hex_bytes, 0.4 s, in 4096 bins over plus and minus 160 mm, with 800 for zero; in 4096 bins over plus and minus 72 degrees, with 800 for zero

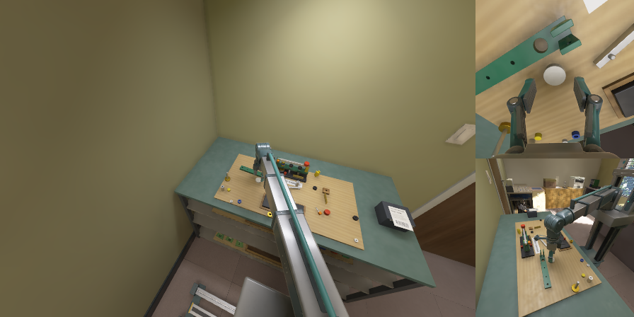R 136 784 666, 0 100 0, 60 0 -80, 57. Base. Camera 844, 0 69 73, 100 0 0

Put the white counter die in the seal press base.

80280184D7FD7FC7FB68A800800800
